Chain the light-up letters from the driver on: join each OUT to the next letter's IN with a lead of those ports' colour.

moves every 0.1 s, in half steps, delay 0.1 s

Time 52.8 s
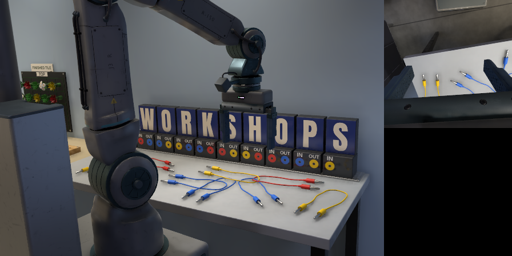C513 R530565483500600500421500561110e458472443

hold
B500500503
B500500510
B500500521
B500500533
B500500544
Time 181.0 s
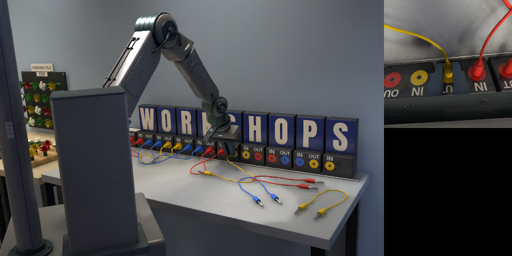C513 R530612611525589539416500554013e475497541

hold
hold
R505498509
R500500500
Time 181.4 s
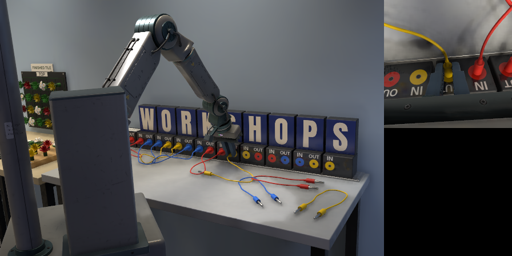C513 R530612612524589538416500554013e475498542

R499498497
R499498497503500499500
hold
hold
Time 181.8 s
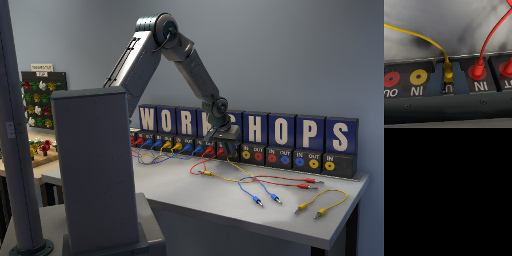C513 R530612612525588539416500554013e475497540

R499498497500500500525
hold
hold
hold
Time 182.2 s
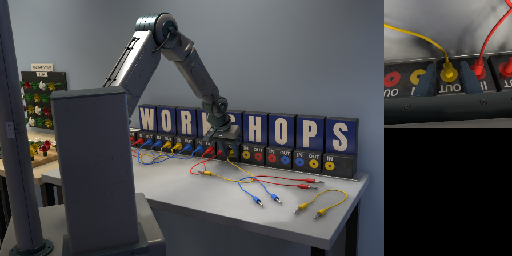C513 R530612611525588539416500554038e475497540

R496490494500498500500
R488474482500494500500
R482464469500476500500
R474466462500448500500e542474416
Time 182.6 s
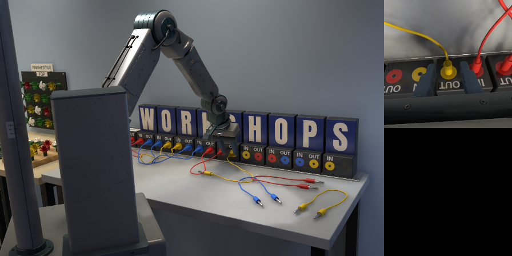C513 R529608609524588540414500552038e474495538

R475474456500428500500
R469482453500418500500
R468488451501414498500
R467494448500414500500
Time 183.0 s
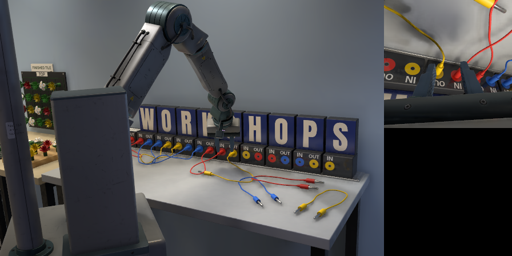C513 R523604600502589546400500505038e484491520

R469500447500416500500
R470502445500416500500
R473504448500422500500
R478506453499432502500
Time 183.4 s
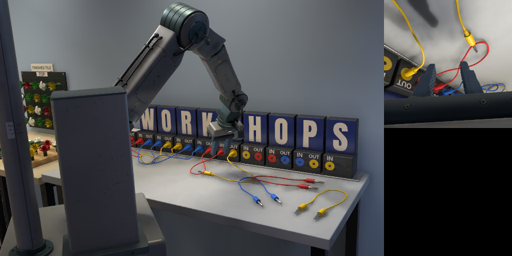C513 R517603590476588540414500449038e495494508

R481506462497448501500
R486506471498464499500
R491502484500478500500
R497502492
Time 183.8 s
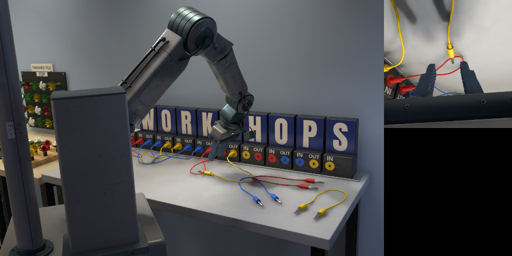C513 R513604583464589530436500423038e499497504

hold
hold
hold
R493510506
R485524511500498500500
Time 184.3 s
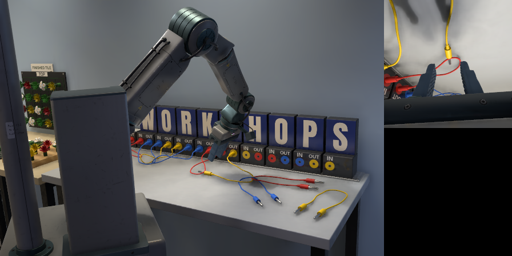C513 R513605582463588529437500422038e500498504

R479542515500496500500
R478554517
R481556514500498500500
R486548509501498498500
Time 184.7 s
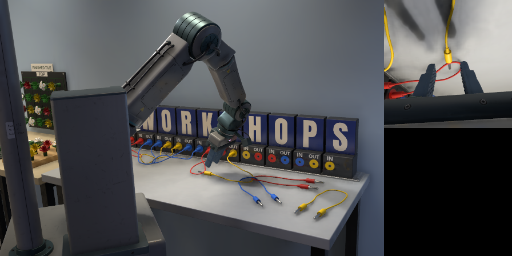C513 R509612585463588528439500421038e503501507

R494534504501498498500
R497522501
R500512500
R500504500
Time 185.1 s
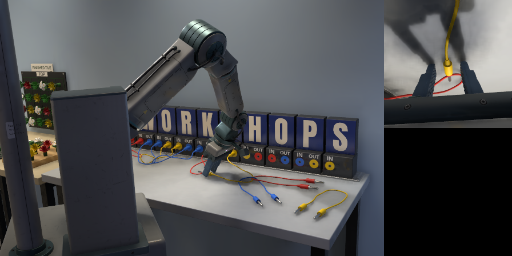C513 R507620586463588528440500420038e505505510

hold
R500500500500500500463
hold
hold
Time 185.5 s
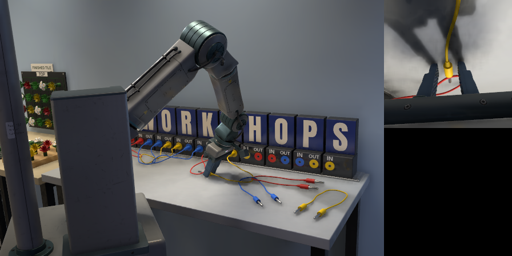C513 R507620586463588528440500420015e506506511

hold
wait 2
R509498493
R519496486
R531494476
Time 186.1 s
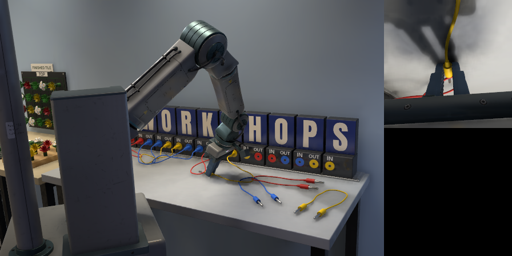C513 R509620585463589528440500420012e506506510

R538490470
R540476471
R533460477500502500500
R520456487500514500500
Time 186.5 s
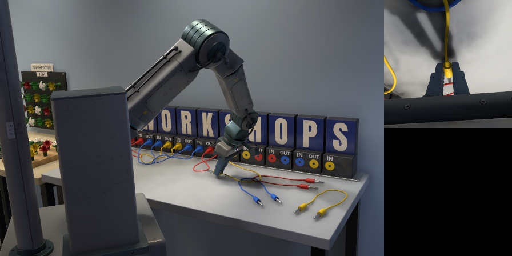C513 R516617580463588528440500420012e507505506

R512462498500532500500
R512464507500554500500
R519464516500572500500
R527472524500582500500
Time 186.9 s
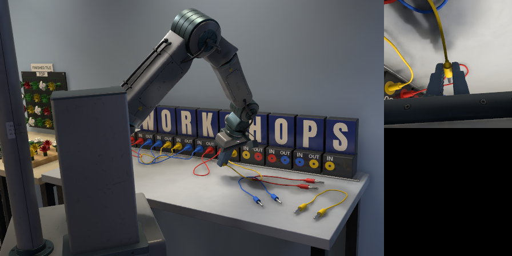C513 R519609580472588537420500439012e501499502

R532486532502584501500
R536500538502586501500
R536508538500586500500
R535512536500582500500
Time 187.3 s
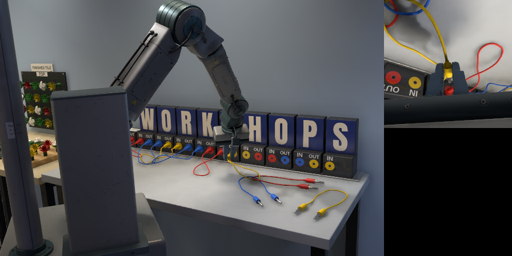C513 R526606586497588547400500495012e493492505

R532516532500578500500
R528516526502568501500
R523516524500554500500
R517516522500534500500
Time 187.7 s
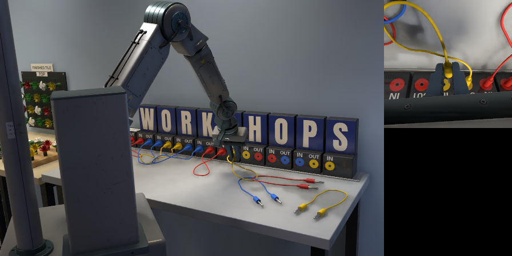C513 R533609592520588542410500544012e484491520

R513514520500516500500
R508508512500506500500
hold
hold
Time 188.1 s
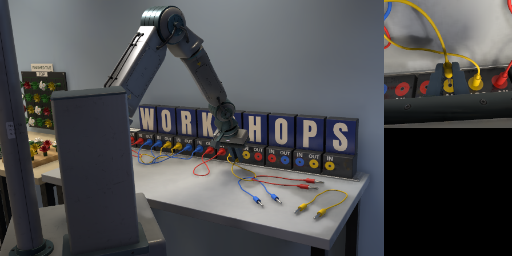C513 R535612595525588539416500554012e480493529

hold
hold
R507500505
R513500511
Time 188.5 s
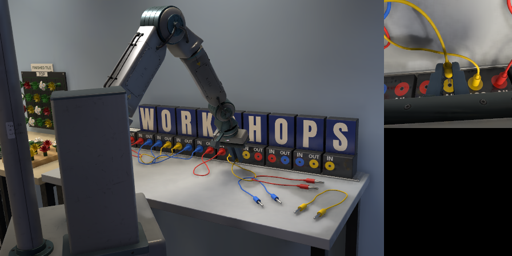C513 R535612595525588539416500554012e480493529

R517502517
R515500521
R513500522
R513500522
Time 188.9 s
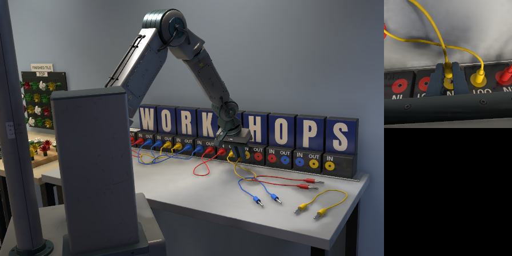C513 R538612599525589539416500554012e481495532

R515500521
R514498519
R514498519
R512498518
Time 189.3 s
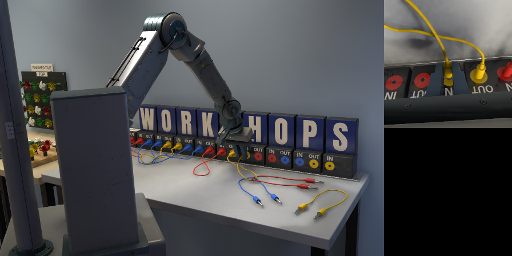C513 R540612602524589539416500554012e481497535

R514498519
R516498524
R519498527
R519498527
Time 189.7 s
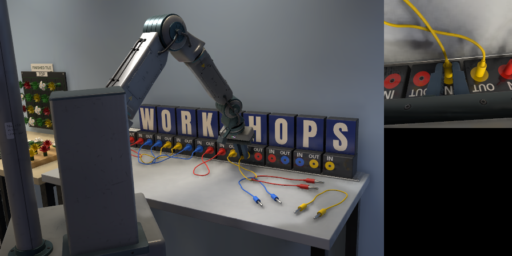C513 R541612604524589538416500554012e481498537

R515498521
hold
hold
R508498507
R503498499
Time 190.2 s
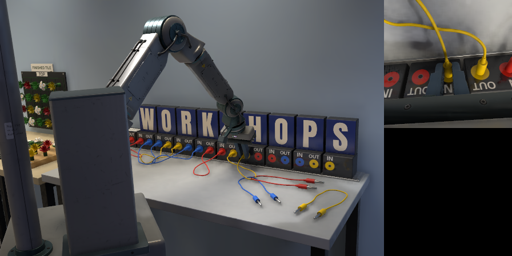C513 R541612605524590537416500554012e481499538

R501498496
R500498496
hold
hold
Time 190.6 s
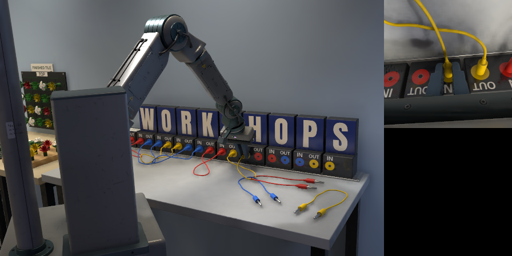C513 R541612605525588539416500554012e481498536

R499498497500500500526
hold
hold
hold
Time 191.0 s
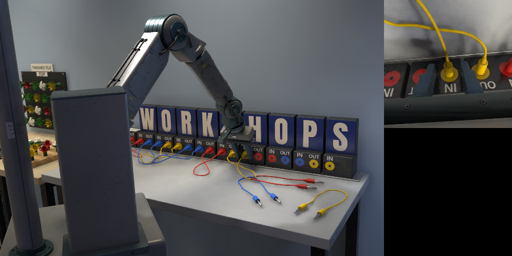C513 R541612605525588539416500554038e481498536

R498490493500502500500
R498470482500504500500
R511454461500518500500
R531450437500538500500
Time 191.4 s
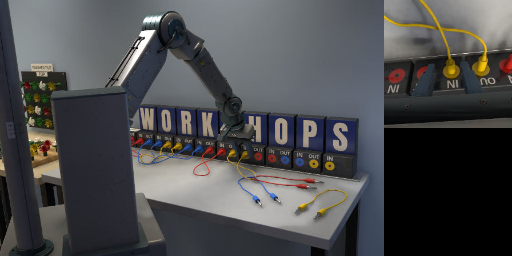C513 R542608602526588539417500556038e480496535

R557460421500554500500
R574476415500562500500
R586496414499566502500
R590506415499566502500
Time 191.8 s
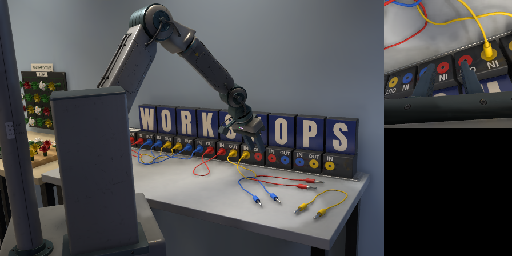C513 R553601586539588527443500582038e472492535

R590510415500566500500
R587512412500564500500
R576512418500560500500
R566512427500552500500e516554547
